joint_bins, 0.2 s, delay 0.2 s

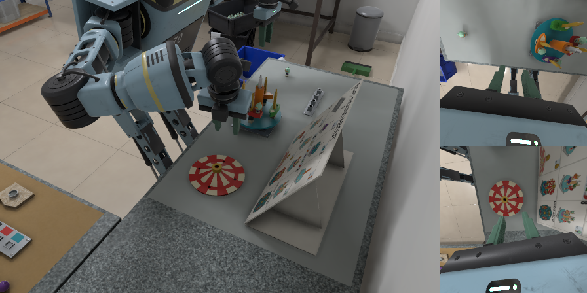R joints 105 68 -69 105 -76 97 -59, 454 -342 1033, -5 25 -97, 99 15 -1, 36. L joints 134 43 -97 131 -75 85 81, 352 151 1036, 2 0 -100, -10 -99 0, 36. Torso joints 436. Base. Camera 741 -928 1549, -35 66 -66, 88 47 0

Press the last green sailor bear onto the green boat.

129 128 129 128 129 129 128 82 124 143 125 132 120 125 64 101 126 128 128 128
